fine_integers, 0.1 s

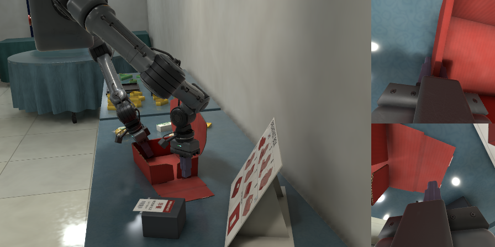R 346 -210 870, 0 -2 -100, 50 -87 1, 0. L 302 193 807, 39 3 -92, 6 -100 0, 13. Base. Camera -50 -1519 1479, 28 91 -30, 95 -31 -4
34572,-21002,87026,30198,8068,-32,0,30174,19334,80673,-30617,-873,-6302,1323,0,0,0

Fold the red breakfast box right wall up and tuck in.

34730,-23242,86326,30629,5791,-46,0,30462,19326,79779,-30483,-981,-6775,398,2,-9,-3
